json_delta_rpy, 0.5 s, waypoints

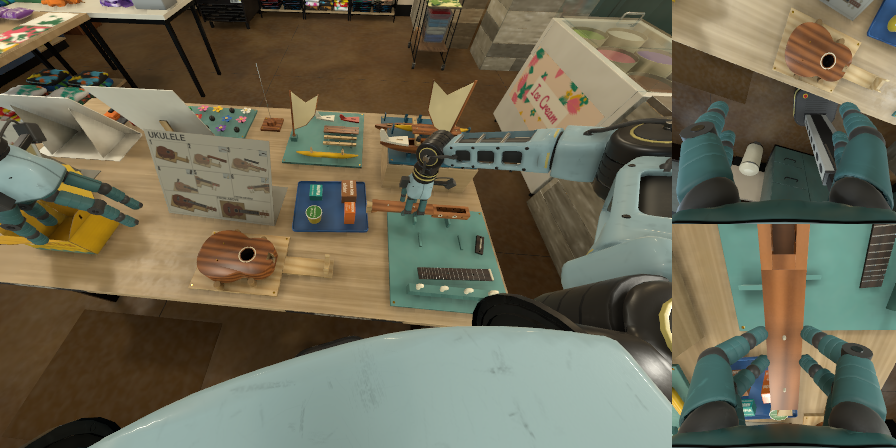R 466 -348 930, 1 0 -100, -94 35 -1, 32, tips 19 -24 130, 19 24 131, -19 25 131, -19 -24 131. L 423 330 1183, 0 0 -100, 0 -100 0, 112, tips 19 66 131, 19 -66 131, -19 -66 131, -19 66 131. Base. Head -15 58. Camera 120 -18 1497, 51 -14 -85, -26 -97 0

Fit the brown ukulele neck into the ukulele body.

{"right": {"position": {"x": -16.1, "y": 221.8, "z": -10.4}, "rotation": {"roll": 0.6, "pitch": 0.6, "yaw": 0.3}, "grip": 0.15, "thumb": {"thumb_x": 0.0, "thumb_y": 14.5, "thumb_z": -4.8}, "index": {"index_x": 0.0, "index_y": -21.9, "index_z": -7.7}, "middle": {"middle_x": 0.0, "middle_y": -24.0, "middle_z": -8.6}, "ring": {"ring_x": 0.0, "ring_y": 22.4, "ring_z": -8.3}}, "left": {"position": {"x": 0.1, "y": 0.8, "z": -0.3}, "rotation": {"roll": 0.0, "pitch": -0.1, "yaw": 0.0}}, "base": {"forward": 0.1, "left": 0.1, "turn_left": 0.0}, "head": {"pan": 0.1, "tilt": -0.1}}
